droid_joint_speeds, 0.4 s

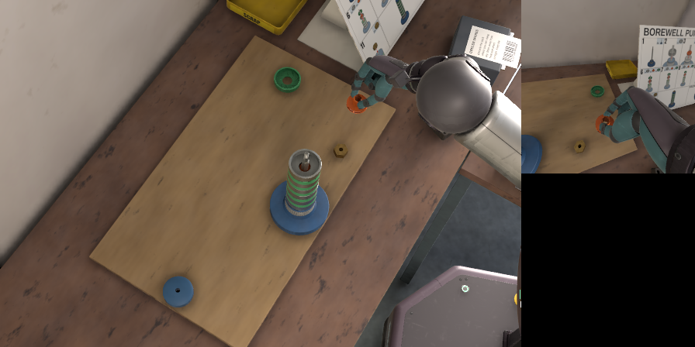R joints 13 60 -43 113 -46 -53 95, 466 -309 132, 41 29 -87, 57 -82 0, 5, tips 15 32 124, 16 59 126, 7 45 63, -10 42 56, -22 42 51. Torso joints 785. Camera 515 514 1500, 7 -41 -91, -98 -20 1

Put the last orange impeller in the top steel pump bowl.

[-0.66, -0.66, -0.11, 0.32, 0.03, 0.68, 0.21, 1.00, 0.000, 0.000, 0.000, 0.000, 0.000, 0.000, 0.000, 0.000, 0.000, 0.000, 0.000, 0.000, 0.000, 0.000, 0.000, 0.000]
